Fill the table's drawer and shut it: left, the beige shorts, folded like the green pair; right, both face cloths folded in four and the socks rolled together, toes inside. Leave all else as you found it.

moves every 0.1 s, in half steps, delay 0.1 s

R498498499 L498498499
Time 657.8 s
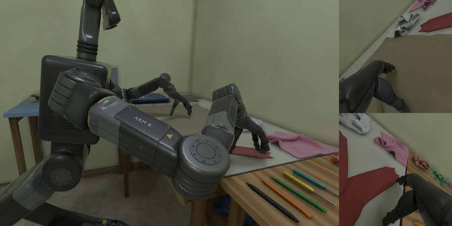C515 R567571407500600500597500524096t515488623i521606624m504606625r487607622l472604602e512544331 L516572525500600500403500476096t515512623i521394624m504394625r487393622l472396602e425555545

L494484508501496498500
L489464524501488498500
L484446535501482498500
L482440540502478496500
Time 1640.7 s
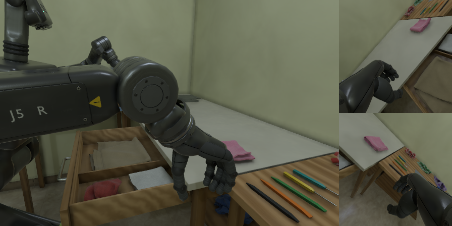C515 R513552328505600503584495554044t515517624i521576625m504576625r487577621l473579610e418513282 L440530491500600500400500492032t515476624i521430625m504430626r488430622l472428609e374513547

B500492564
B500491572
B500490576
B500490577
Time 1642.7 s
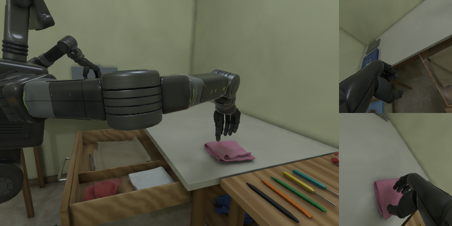C515 R546559411501600503547497588044t515517624i521576625m504576625r487577621l473579610e482512330 L395530512500600500416500445032t515476624i521430625m504430626r488430622l472428609e307513528

R526532521500500500500
R523534517
R516534514e512506527
R510532511
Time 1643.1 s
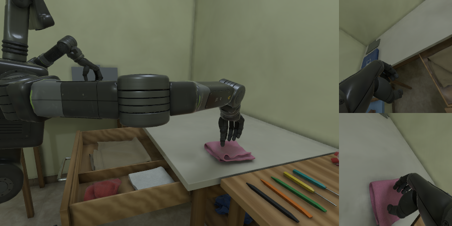C515 R552567416501600502547498588044t515517624i521576625m504576625r487577621l473579610e486514338 L394530512500600500416500446032t515476624i521430625m504430626r488430622l472428609e307513528

R506524505
R502520501
R498518499
R498512499
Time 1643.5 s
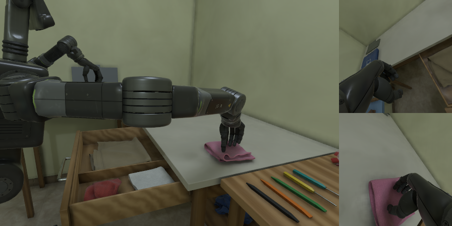C515 R553572417501600502547497588044t515517624i521576625m504576625r487577621l473579610e487516341 L394530512500600500416500446032t515476624i521430625m504430626r488430622l472428609e307513528

R500506500
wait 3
Rt500501500m500501500
hold
Ri501500501
R498500499m500501501
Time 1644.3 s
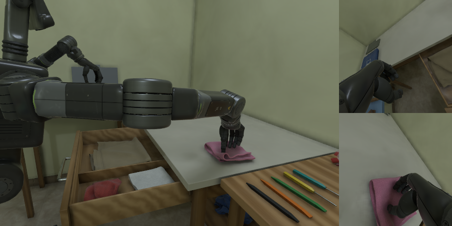C515 R553574417501600502547497588044t515517624i521576626m504576625r487577621l473579610e487517341 L394530512500600500416500446032t515476624i521430625m504430626r488430622l472428609e307513528

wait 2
R496498498
R495500498i500499499
R490500498
R485500495t501500500
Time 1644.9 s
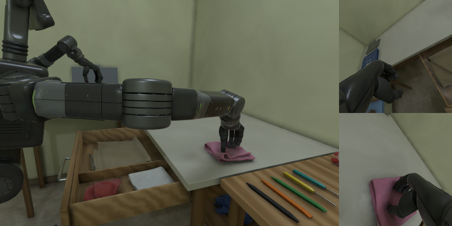C515 R553574417501600503547497588043t515518624i521576625m504577626r487577621l473579610e487517341 L394530512500600500416500446032t515476624i521430625m504430626r488430622l472428609e307513528

R481498494
R476500491i499500500m501500499
R469500490
R465498491t501499500
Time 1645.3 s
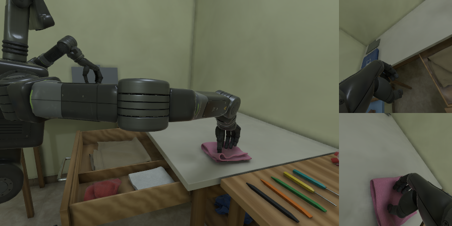C515 R549574416501600502547497588043t515518624i521576625m504577625r487577621l473579610e486516337 L394530512500600500416500446032t515476624i521430625m504430626r488430622l472428609e307513528

R461498489
R459500488
R459500488m499500500
R459498488t501499500
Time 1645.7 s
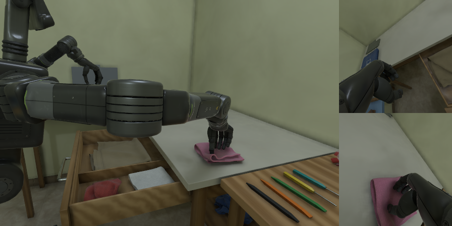C515 R541574413501600503547497588043t515518624i521576625m505577625r487577621l473579610e483516331 L394530512500600500416500446032t515476624i521430625m504430626r488430622l472428609e307513528

R459498488m499499501
R457500487t500498501i501500501
R457500487
R458500485
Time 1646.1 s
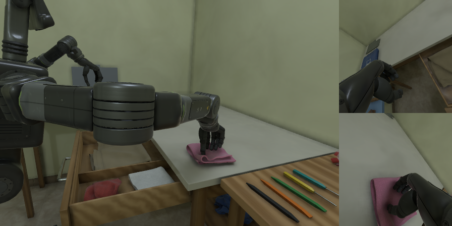C515 R533574411501600503547497588044t515517625i521576626m504576626r487577621l473579610e480517325 L394530512500600500416500445032t515476624i521430625m504430626r488430622l472428609e307513528

R461500489m501500500
R463500490
R467500490t501499500
R473500492t501499499i500500499
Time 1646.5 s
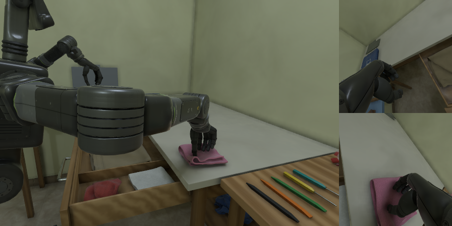C515 R525574409501600503547497588044t515517625i521576626m504576626r487577621l473579610e476518319 L394530512500600500416500446032t515476624i521430625m504430626r488430622l472428609e307513528

R481500494
R485498495
R491498496
Rm500500499
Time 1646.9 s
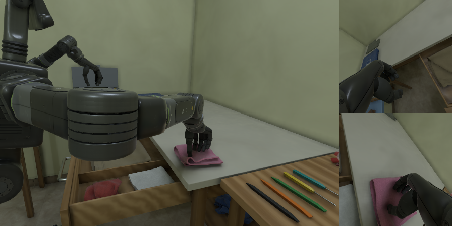C515 R521574407501600503547497588044t515517624i521576625m504576626r487577621l473579610e474518316 L394530512500600500416500446032t515476624i521430625m504430626r488430622l472428609e307513528

hold
Rm499500500
Ri499500500
R498492499t500500501
R498480499
R499474502
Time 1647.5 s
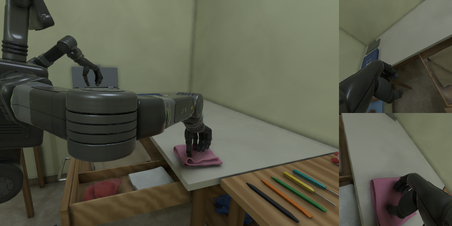C515 R521573407501600502547497588044t515517624i521576625m504576625r487577621l473579610e474518316 L394530512500600500416500446032t515476624i521430625m504430626r488430622l472428609e307513528

R499472502
R498476504498494499500i501500500
R498478504494482499500
R500482511491474500500
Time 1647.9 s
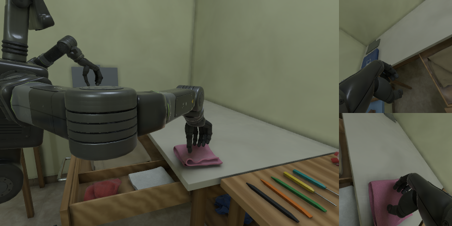C515 R521569408501600501545498590044t515517625i521576625m503576625r487577621l473579610e474518316 L394530511500600500416500446032t515476624i521430625m504430626r488430622l472428609e307513528

R500484515492472503500
R498486519492472503500
R499486522490472502500
R498488523490472502500
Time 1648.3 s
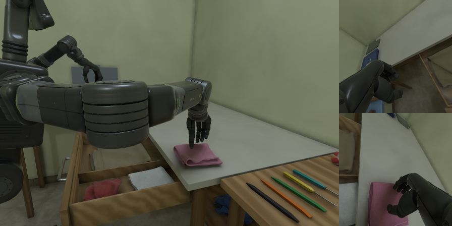C515 R521566411500600495526504597044t515517625i521576625m503576625r487577621l473579610e478516321 L394530512500600500416500446032t515476624i521430625m504430626r488430622l472428609e307513528

R497490525490472502500
R498492523490474502500
R497494521492474503500
R498496519493474501500e515488535
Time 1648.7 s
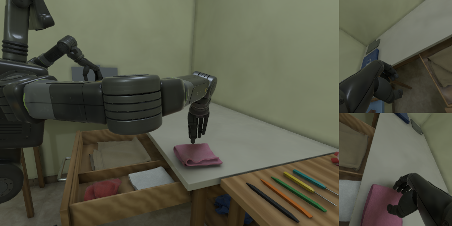C515 R521564416500599488506512599044t515517625i521576625m503576625r487577621l473579610e482514330 L394530512500600500416500445032t515476624i521430625m504430626r488430622l472428609e307513528

R497498516491478500500
R498500514492480499500
R496504514494482499500
R499506513494482499500
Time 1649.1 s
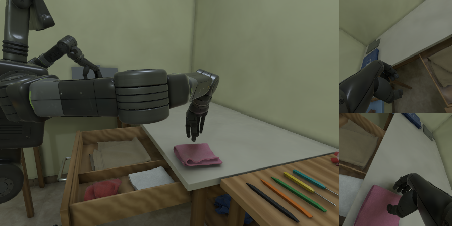C515 R521564419502599483490517598044t515517625i521576625m503576625r487577621l473579610e485512337 L394530512500600500416500445032t515476624i521430625m504430626r488430622l472428609e307513528

R497508512492482499500
R497510512492484499500
R498512510494482499500
R499510508496486498500
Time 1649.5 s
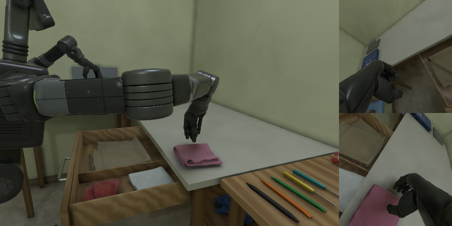C515 R521567421505597478478523595044t515517625i521576625m503576625r487577621l473579610e487512343 L394530512500600500416500446032t515476624i521430625m504430626r488430622l472428609e307513528

hold
R498500499498498499500
R498498499
hold
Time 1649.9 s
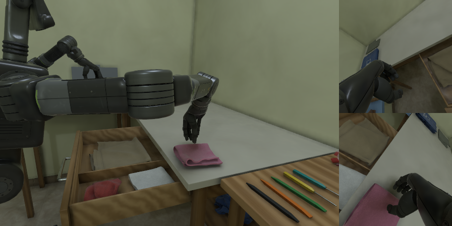C515 R521568422507597477473524593044t515517625i521576625m503576625r487577621l473579610e488513345 L394530512500600500416500446032t515476624i521430625m504430626r488430622l472428609e307513528

R500504500
R499514497500502500500
R499520497500504500500
R499520497500504500500
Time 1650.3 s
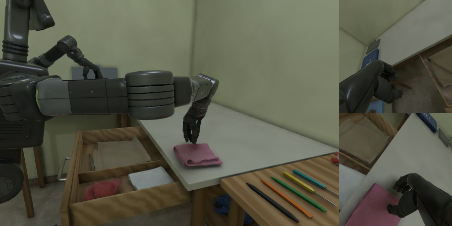C515 R521570422507597476474525593044t515517625i521576625m503576625r487577621l473579610e488513346 L394530512500600500416500445032t515476624i521430625m504430626r488430622l472428609e307513528

R501514498
R500512500
R498510499
R498510499
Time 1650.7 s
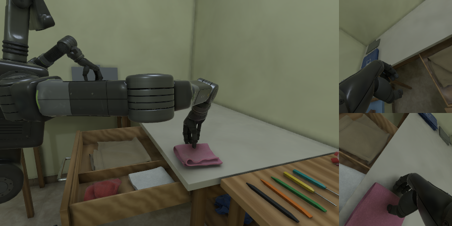C515 R521573422506597476475524594044t515517625i521576625m503576625r487577621l473579610e488515346 L394530512500600500416500445032t515476624i521430625m504430626r488430622l472428609e307513528

R499506497
R498504499
hold
hold
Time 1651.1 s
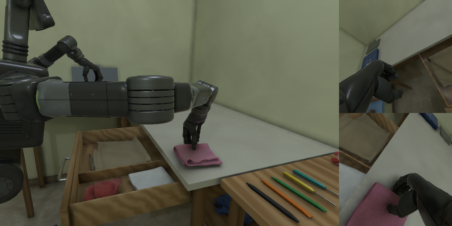C515 R521575422506597476475525594044t515517625i521576625m503576625r487577621l473579610e488515346 L394530512500600500416500446032t515476624i521430625m504430626r488430622l472428609e307513528

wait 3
R501500498
hold
hold
Rt500500499
hold
hold
R498500499t499501500
R498502499
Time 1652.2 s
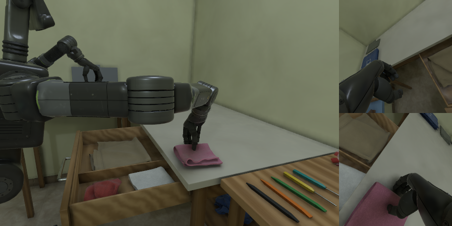C515 R521575422506597476475525594044t515517624i521576625m503576625r487577621l473579610e488516346 L394530512500600500416500446032t515476624i521430625m504430626r488430622l472428609e307513528

R498504499
R499504497
R499504497
hold
R499506497m501500500
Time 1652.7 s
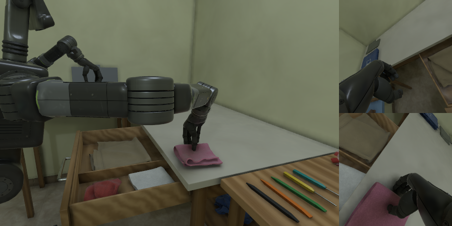C515 R521576422506597477475524594044t515517624i521576625m503576625r487577621l473579610e488516346 L394530512500600500416500445032t515476624i521430625m504430626r488430622l472428609e307513528

Ri499501501
R499504497
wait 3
Ri500503500
hold
hold
Rt500505500i500496500m500495500r500495500l500497500
hold
Rm500495500r500495500l500497500
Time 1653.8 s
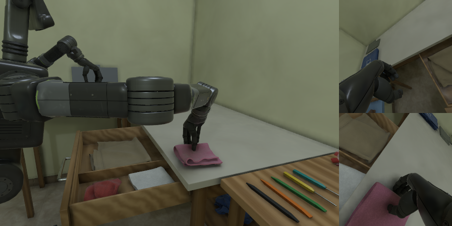C515 R521576422506597477475524594039t515519624i521573625m504573625r487574621l473578610e488516346 L394530512500600500416500446032t515476624i521430625m504430626r488430622l472428609e307513528

Rt500504500i500496500m500495500r500495500l500497500
Rt500504500i500496500m500495500r500496500l500497500
Rt500505500m500495500r500496500l500497500
R499502497t500505500i500496500m500495500r500496500l500497500
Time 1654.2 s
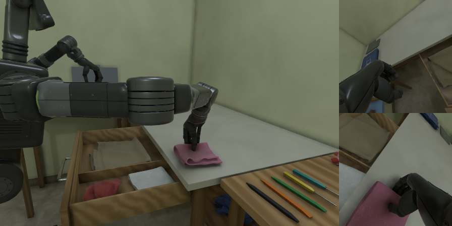C515 R521576422506597477475524594031t515521625i521568625m504567625r487569621l473574610e488516346 L394530512500600500416500446032t515476624i521430625m504430626r488430622l472428609e307513528

R500502496498500499500t500506500m500495500r500496500l500496500
R499504493494500499500t500507500i500496501m500495500r500496500l500496500
R499502493494500499500t500507500i500496501m500495500r500496500l500495500
R499504493494500499500t500508499i500495500m500495500r500496500l500495500
